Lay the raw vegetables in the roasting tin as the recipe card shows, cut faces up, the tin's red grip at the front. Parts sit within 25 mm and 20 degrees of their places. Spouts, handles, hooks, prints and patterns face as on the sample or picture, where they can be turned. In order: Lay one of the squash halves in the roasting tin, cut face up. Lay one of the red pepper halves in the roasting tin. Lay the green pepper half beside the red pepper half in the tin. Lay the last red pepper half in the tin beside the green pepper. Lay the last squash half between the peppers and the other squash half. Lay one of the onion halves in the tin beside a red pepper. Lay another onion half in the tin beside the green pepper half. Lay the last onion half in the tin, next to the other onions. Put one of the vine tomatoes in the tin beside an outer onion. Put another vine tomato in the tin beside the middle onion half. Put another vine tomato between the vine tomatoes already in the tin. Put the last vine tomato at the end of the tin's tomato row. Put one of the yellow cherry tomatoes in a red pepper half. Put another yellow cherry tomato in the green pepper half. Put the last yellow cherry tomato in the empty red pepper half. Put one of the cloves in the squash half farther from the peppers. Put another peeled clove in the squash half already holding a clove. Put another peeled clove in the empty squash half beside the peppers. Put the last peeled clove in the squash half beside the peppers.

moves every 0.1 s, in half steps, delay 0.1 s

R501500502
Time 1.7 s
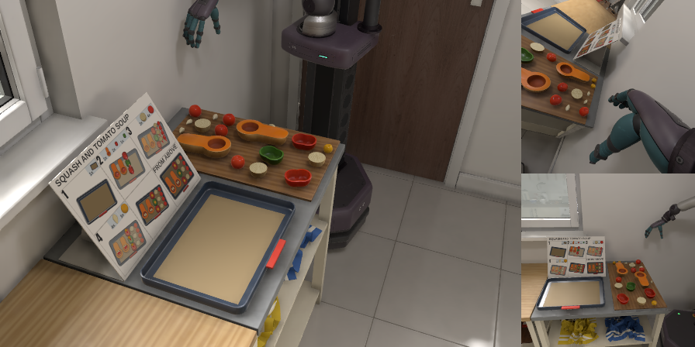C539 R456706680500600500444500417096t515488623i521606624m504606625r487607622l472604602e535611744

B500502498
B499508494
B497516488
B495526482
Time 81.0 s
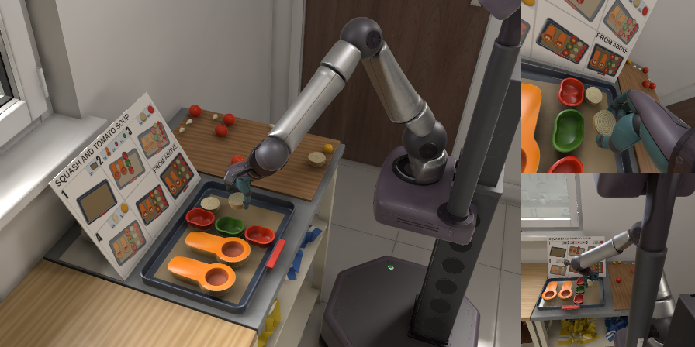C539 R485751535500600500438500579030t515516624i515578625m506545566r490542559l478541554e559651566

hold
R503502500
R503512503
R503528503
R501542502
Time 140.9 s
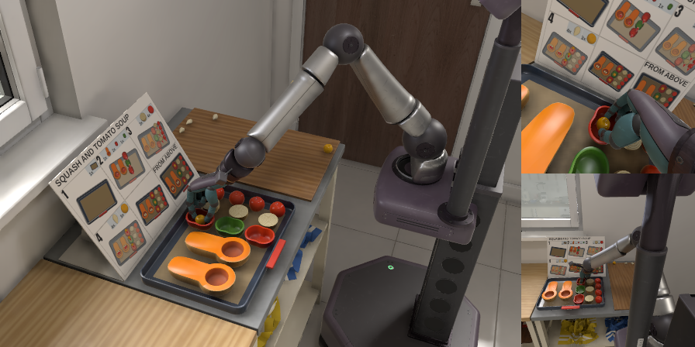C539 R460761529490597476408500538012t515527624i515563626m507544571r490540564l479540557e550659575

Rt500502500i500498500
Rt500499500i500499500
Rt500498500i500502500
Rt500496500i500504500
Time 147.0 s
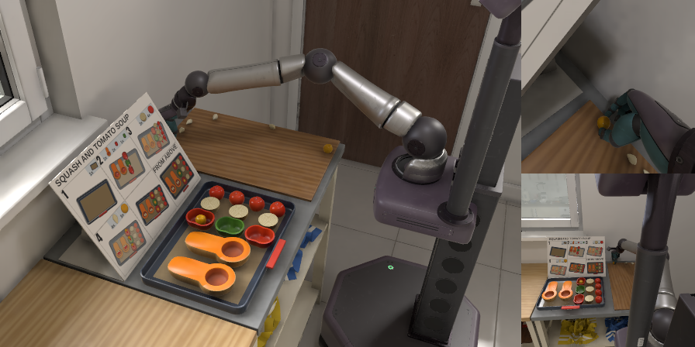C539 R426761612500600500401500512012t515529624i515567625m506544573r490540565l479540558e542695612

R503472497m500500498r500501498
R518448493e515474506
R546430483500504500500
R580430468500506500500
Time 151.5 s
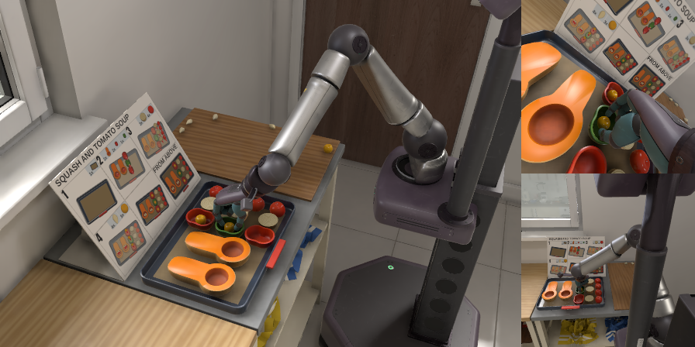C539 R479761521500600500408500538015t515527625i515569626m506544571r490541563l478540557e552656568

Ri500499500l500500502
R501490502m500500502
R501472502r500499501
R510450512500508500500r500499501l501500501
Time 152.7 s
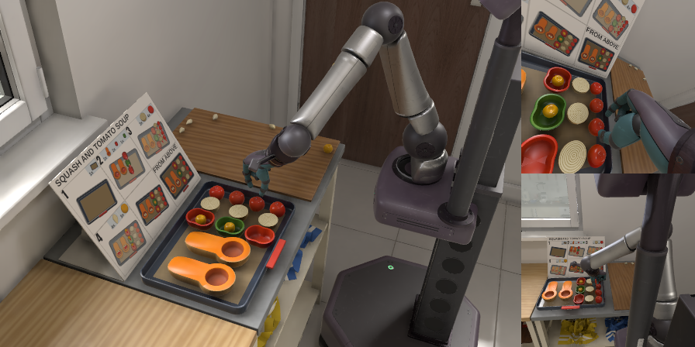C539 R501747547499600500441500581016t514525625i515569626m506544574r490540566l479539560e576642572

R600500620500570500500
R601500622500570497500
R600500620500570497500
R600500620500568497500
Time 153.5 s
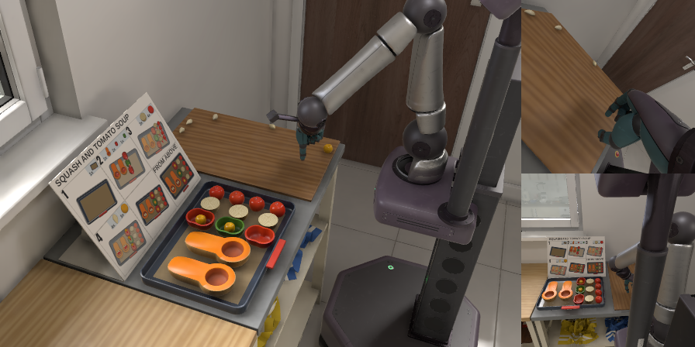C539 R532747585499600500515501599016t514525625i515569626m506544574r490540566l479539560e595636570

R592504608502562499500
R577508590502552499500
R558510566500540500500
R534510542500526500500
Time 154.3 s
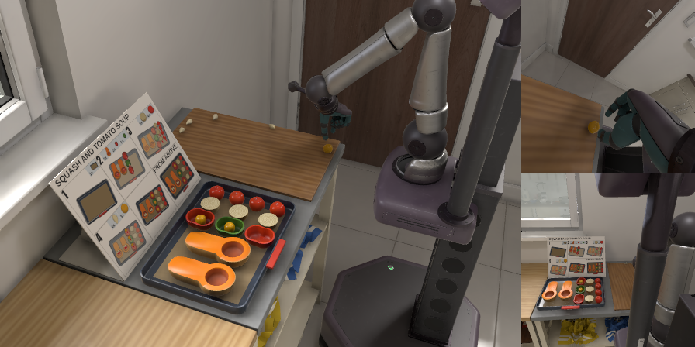C539 R552749609500600500560500580016t514525625i515569626m506544574r490540566l479539560e599636571

hold
hold
R501502502
hold
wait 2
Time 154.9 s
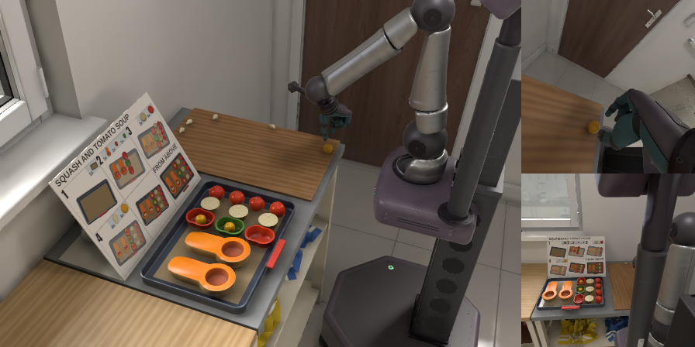C539 R552749609500600500559500580016t514525625i515569626m506544574r490540566l479539560e599636571

R502514499t501495500i500505500e487502516
R502532499e475506526
R502548499
R503554500
R503548500
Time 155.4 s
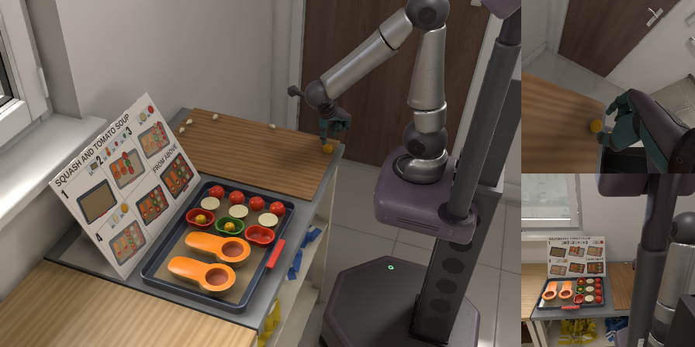C539 R552754609500600500560500580023t515520625i515573626m506544574r490540566l479539560e596636575

R503538500
R501522502
hold
hold
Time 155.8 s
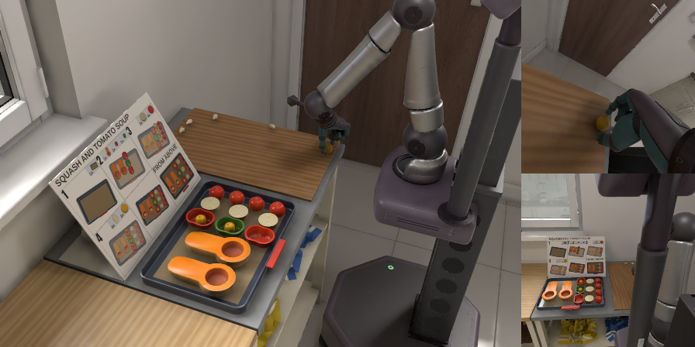C539 R552761609500600500559500580024t515520625i515574626m506544574r490540566l479539560e589638579

R502500499
hold
Rt500507500i500494500
hold
Rt500507500i500494500
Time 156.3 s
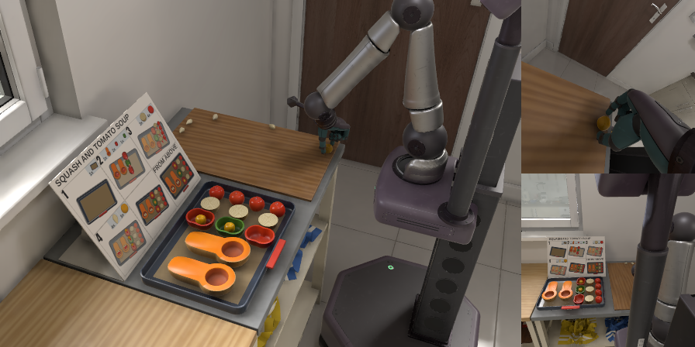C539 R552761609500600500559500580020t515523625i515571626m506544574r490540566l479539560e589638579

Rt500506500i500494500
Rt500505500i500494500
Rt500502500i500496500
Rt500503499i500496499m500500499r500500499l500500499
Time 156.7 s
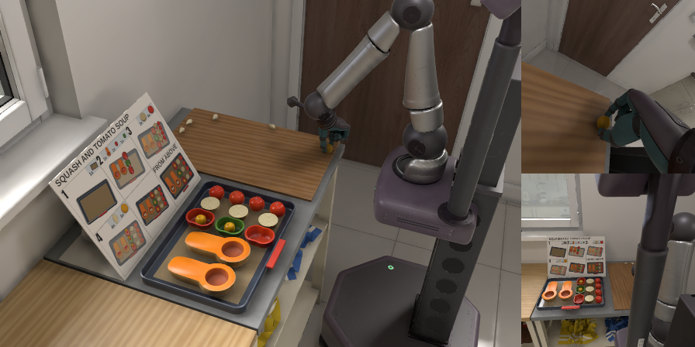C539 R552761609500600500559500580012t515528625i515566626m506544574r490540566l479539560e589638579

Rm500500498r500500498l500500498
R501498502m500500497
R501484502r500501498l500500498
R500464497500498500500
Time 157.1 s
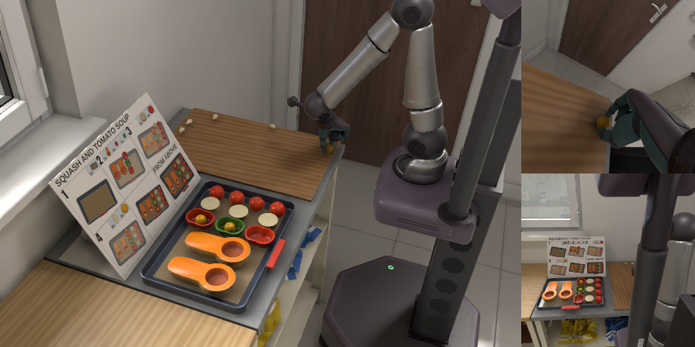C539 R552761609500600500559500580012t515528625i515565626m506544572r490540564l479540558e590638579

R489440478500486500500
R476428452500472500500
R456436419500454500500
R442454392500444500500
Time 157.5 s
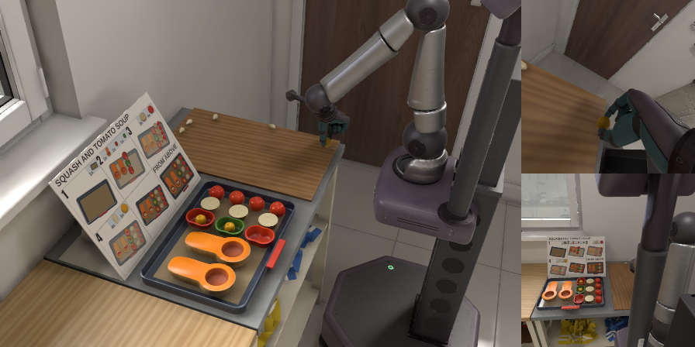C539 R548750602500600500548500588012t515528625i515565626m506544571r490541563l479540557e599636571

R433476376500436500500
R431490370500436500500
R430498368500436500500
R430500368500436500500
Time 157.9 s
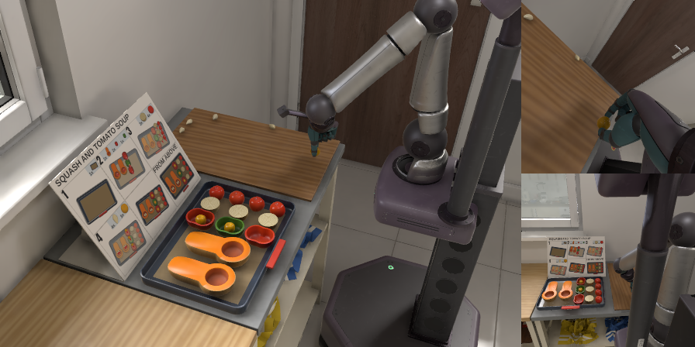C539 R538747583500600501517499599012t515528625i515565626m506544571r490541563l479540557e600635569

R428500370497436500500
R430500368497434500500e440512506
R428500370498434501500e434516505
R430498368498434501500
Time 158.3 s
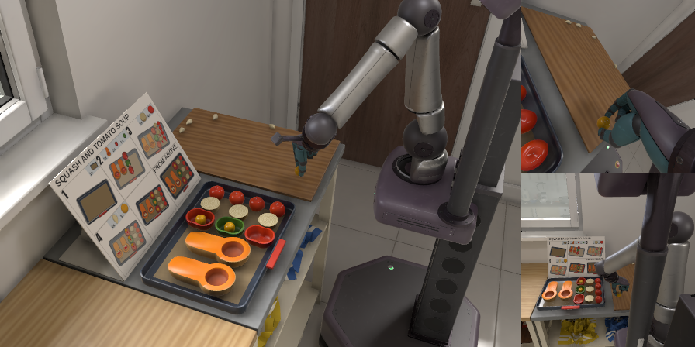C539 R525747560501600500478500598012t515528625i515565626m506544571r490541563l479540557e591637569

R431498370498436501500
R431498370498436501500
R430500371498436501500
R430504371498436501500e423534483
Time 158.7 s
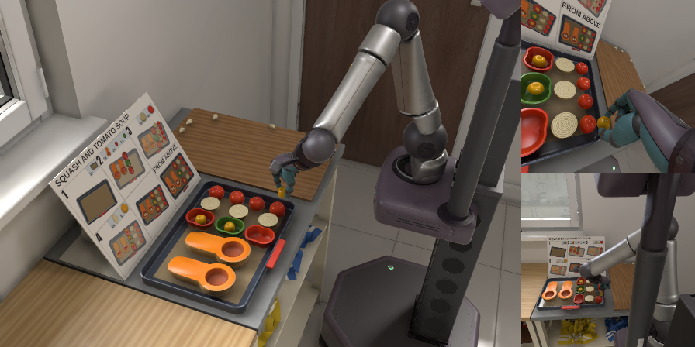C539 R513747538501600500443500582012t515528625i515565626m506544571r490541563l479540557e579640569

R436510379498440501500e423536483
R442520392498444501500e428538482
R459526422498456501500e445532483
R475530451498468501500
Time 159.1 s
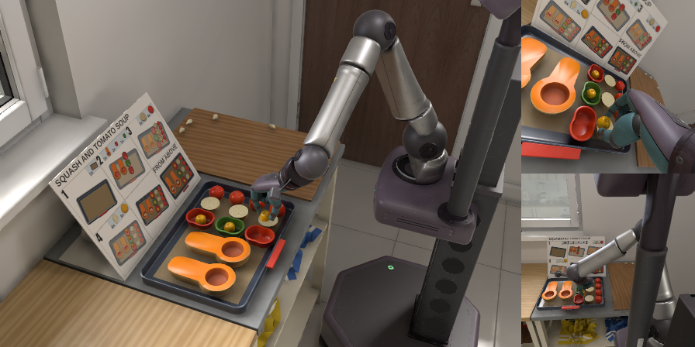C539 R501749517501600500418500557012t515528625i515565626m506544571r490541563l479540557e566646566

R491522479
hold
R500502500
hold
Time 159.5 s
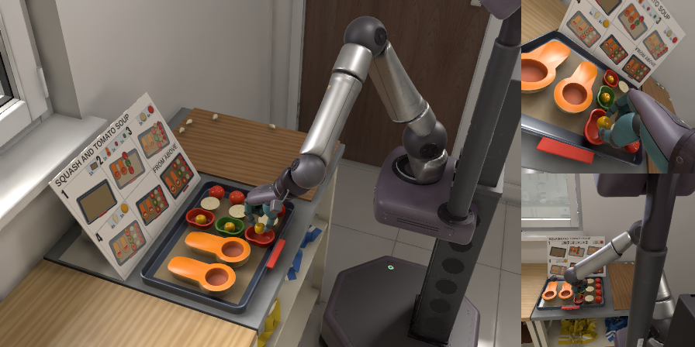C539 R499753513500600500412500548012t515528625i515565626m506544571r490541563l479540557e560650564

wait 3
R503498503
hold
R503496503
hold
hold
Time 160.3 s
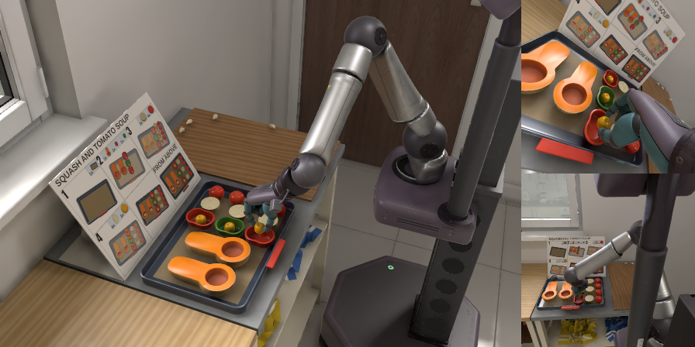C539 R499753513500600500413500548012t515528625i515565626m506544571r490541563l479540557e561649564

hold
R504510502500492500500
R506522501500484500500
R504534502500484500500
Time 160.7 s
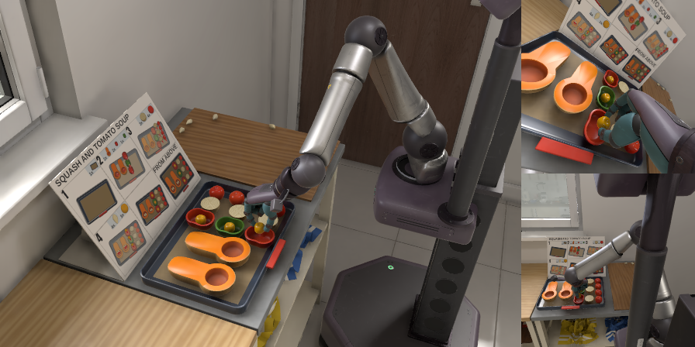C539 R499754513500600500411500545012t515528625i515565626m506544571r490541563l479540557e560650565

R503538500
R501532502t499503499m500500499r500500499
R503526500
hold
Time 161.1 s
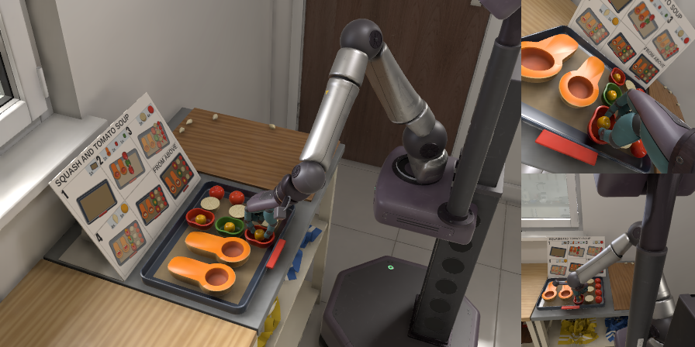C539 R499760513501600500409501541012t515528624i515565626m507544571r490541562l479540557e558652564

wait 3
R501500502t500501500i500499500
Rt501500500i500499500
Rt500498500i500502500
Rt500496500i500504500
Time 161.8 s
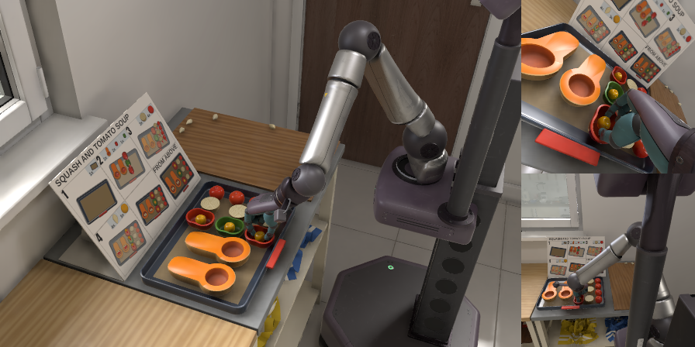C539 R499761513500600500409500541012t515527625i515566626m507544570r490541562l479540557e557652563

hold
R503498500t500499500i500503500
Rm500500501r500500501l500500501
hold
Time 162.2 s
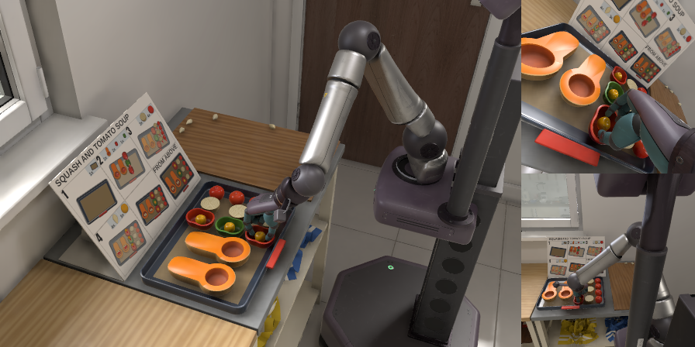C539 R499761513500600500409500541017t515525624i515570626m507544571r490541563l478540557e557652563

R503490500
R501476502m500500502r500500502l500500501
R499454514i500499500l500500501
R494432536m500500502e547470534
R487428568500498500500m500500502r500500501l501500501
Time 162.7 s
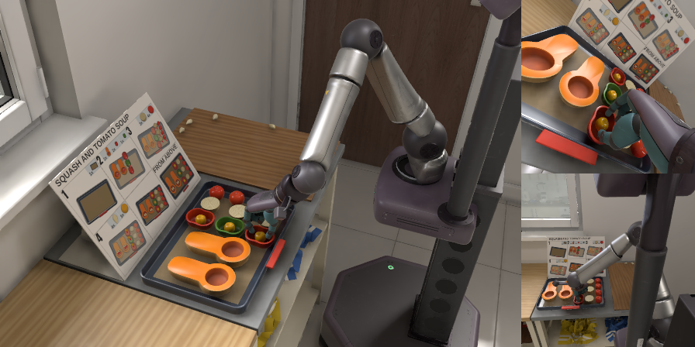C539 R499757514500600500409500541017t515525624i515570626m507544573r490541565l478539558e561649566

R475442601500496500500
R468464625
R464482639500496500500
R467492642e544488550
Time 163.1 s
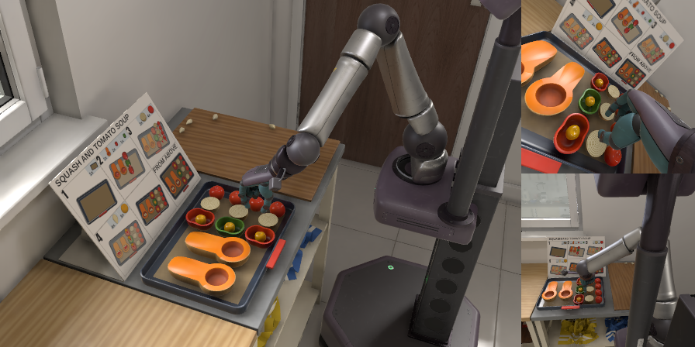C539 R495748528500600500408500540017t515525624i515569626m507544574r490541565l479539559e570645573

R465496643501496502500e534494550
R464498642r500499501
R465498643501496502500
R465498643
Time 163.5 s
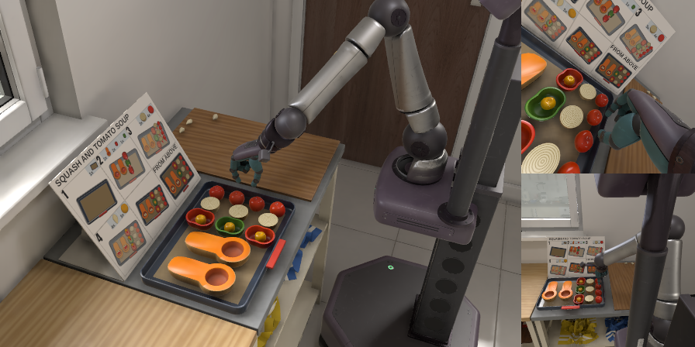C539 R488747555500600500407500538017t515525624i515569626m507544574r490540566l479539559e577643583

R465498643498496501500
R465498643e505516563
R465498643500496500500e502524571
R465498643501496502500e501530577
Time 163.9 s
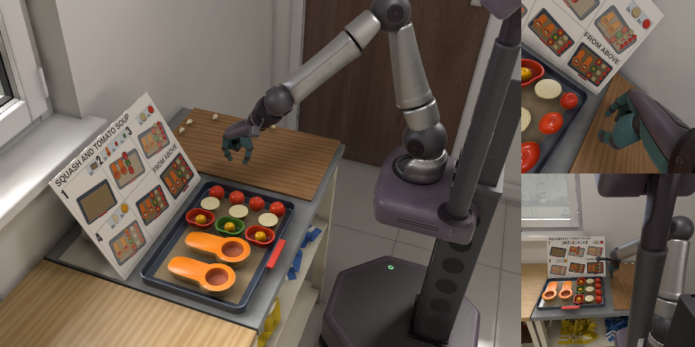C539 R482747577500600500407500536017t515525624i515569626m507544574r490540566l479539559e579644590

R466498640501496502500e501536580
R467498642e501544585
R466498640500496500500e500550588
R465498643e500558588
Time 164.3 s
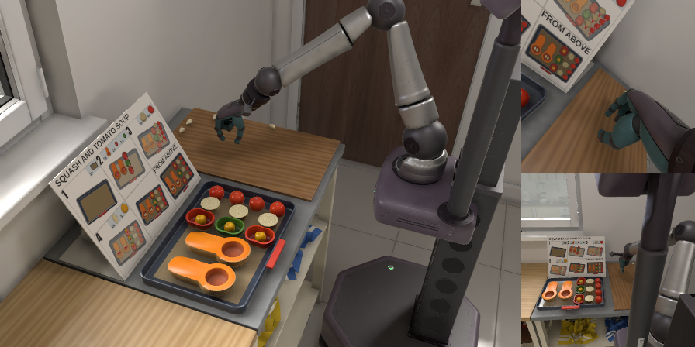C539 R475747604500600500406500534017t515525624i515569626m507544574r490540566l479539559e579653608

R464498642500496500500e498566585
R464498642e496572583
R464498642501496502500
R467500636
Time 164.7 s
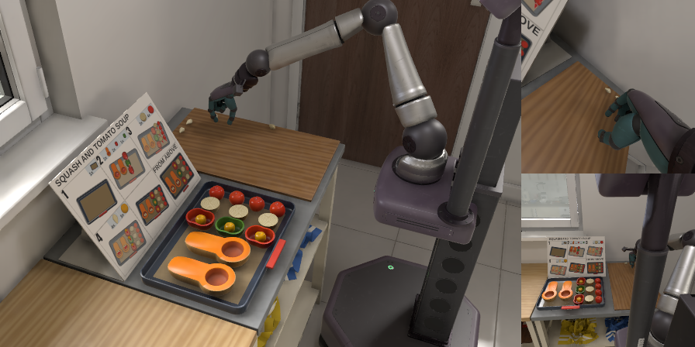C539 R470747626501600500405501532017t515525624i515569626m507544574r490540566l479539559e579661619

R470504626501496502500
R475506604
R482510575
R489508546
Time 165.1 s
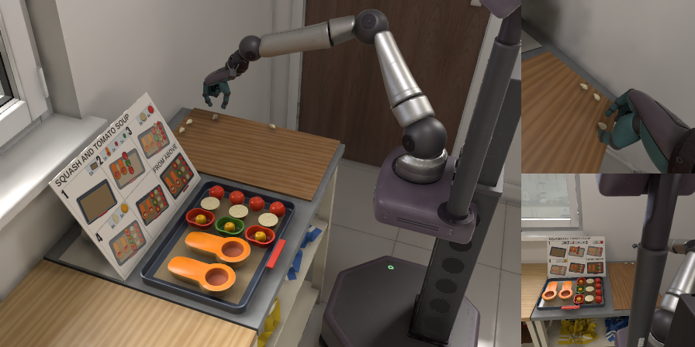C539 R464748648500600500405500530017t515525625i515569626m507544574r490540566l479539559e576674630

R497506521
hold
hold
R502498499
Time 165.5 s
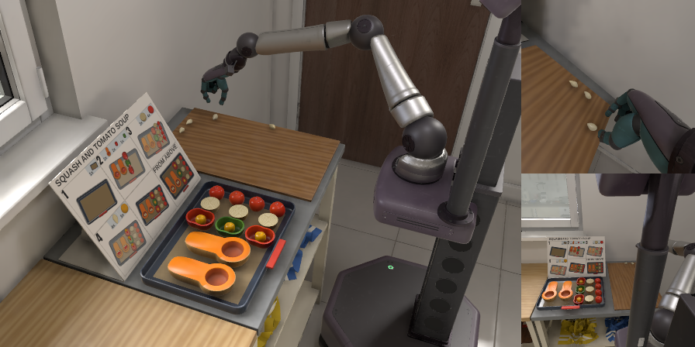C539 R463749654500600500405500530017t515525624i515569626m507544574r490540566l479539559e575678632

hold
R500504497t501501500i500499500
R500514497
R500530497498502501500
R502546499t500501500
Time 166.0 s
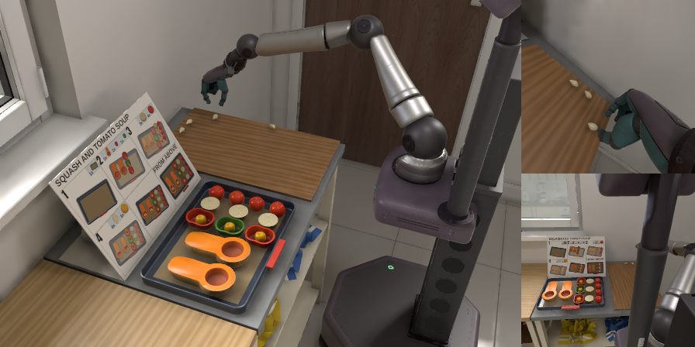C539 R462751654500600500405500530016t515525625i515569626m507544574r490540566l479539559e575678632

R502552499e492524509
R502548499e492524509
R502538499e494520508
R502530499
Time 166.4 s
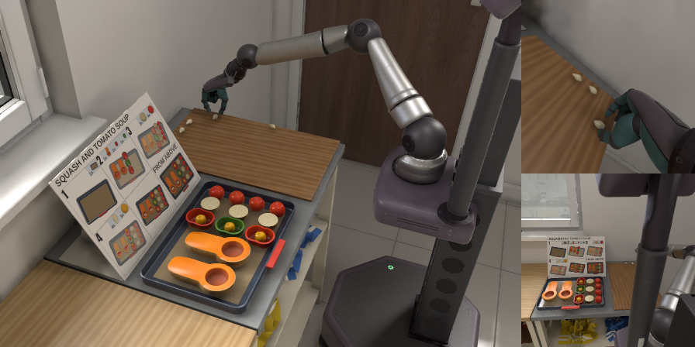C539 R462760654500600500405500531015t515526625i515568626m507544574r490540566l479539559e573682633

R502522499
hold
hold
hold
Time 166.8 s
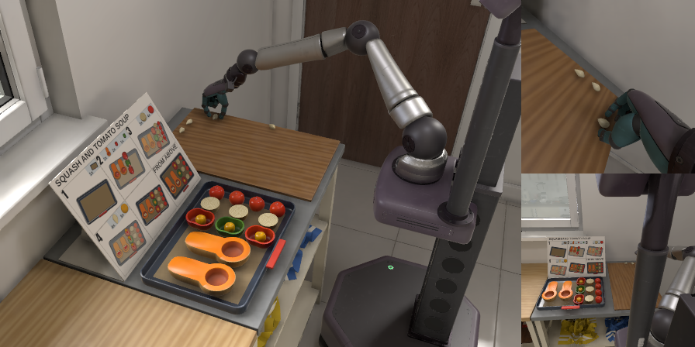C539 R462763654500600500405500531015t515526625i515568626m507544574r490540566l479539559e573683634

hold
hold
R502498499
R500498497
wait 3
Rt500505500i500493500
hold
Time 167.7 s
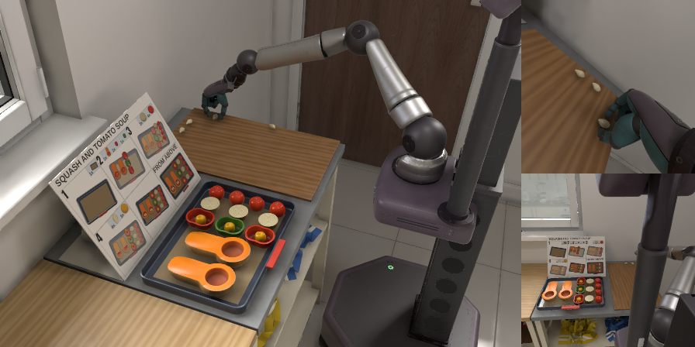C539 R462763654500600500405500531014t515527625i515567626m507544574r490540566l479539559e573683633

Rt500505500i500493500
Rt500505500i501493500
Rt500505500i501493500
Rt500505500i501492500
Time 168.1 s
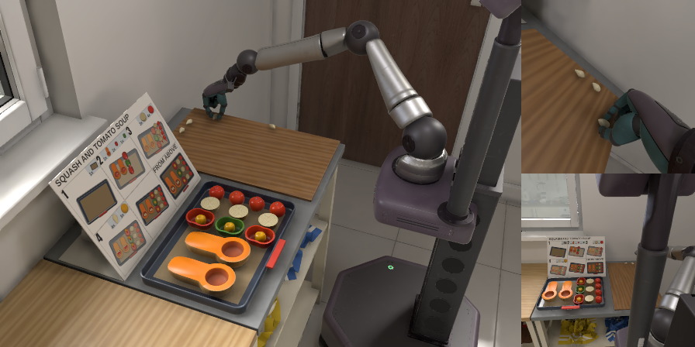C539 R462763654500600500405500531005t515532625i516560626m507544574r490540566l479539559e573683633

Rt500503499i501495498m500500499r500500499
Rm500500498r500501498l500500499
R503498497m500500497l500500498
R503482497i500497499r500500498
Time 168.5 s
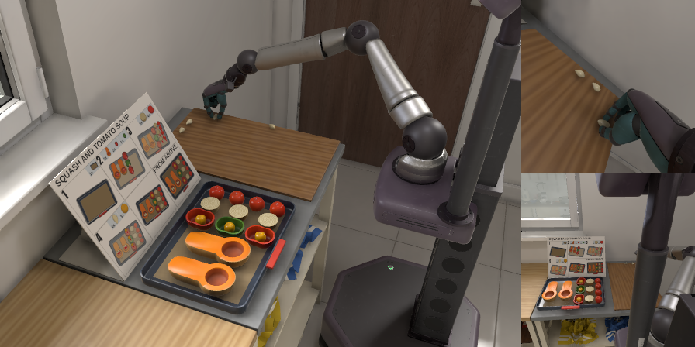C539 R462763654500600500405500531004t515532625i516558626m507544572r490541565l479540558e573683633

R503462495
R503438472500492500500m500500499r500500498l500500499
R504426442500484500500
R506434401500474500500e521464488
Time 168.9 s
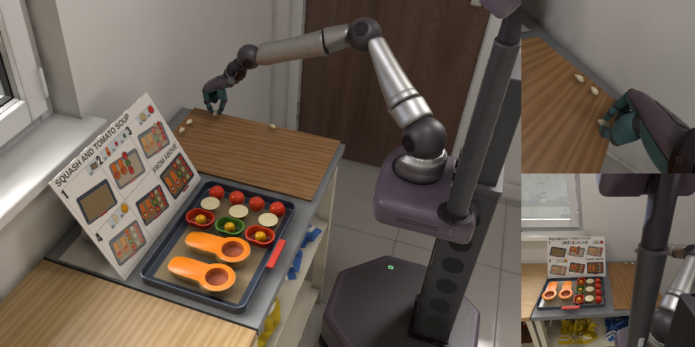C539 R462756652500600500404500529004t515532625i516558626m507544571r491540563l479540557e574681633

R509454373501468502500e518464485
R511476353501464502500e513470484
R511490348500464500500e504474483
R512496345500464500500e497482484
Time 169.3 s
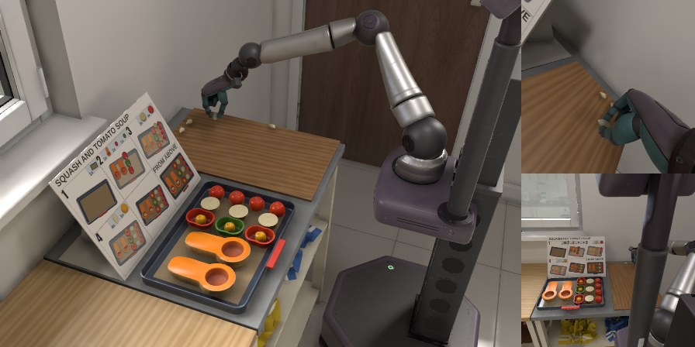C539 R464749627499600500400499508004t515532625i516558626m507544571r491540563l479540557e577673629

R510498346498464501500e489486483
R510500346498462501500e485488482
R510498346498462501500e479492481
R510498346498464501500e473494480
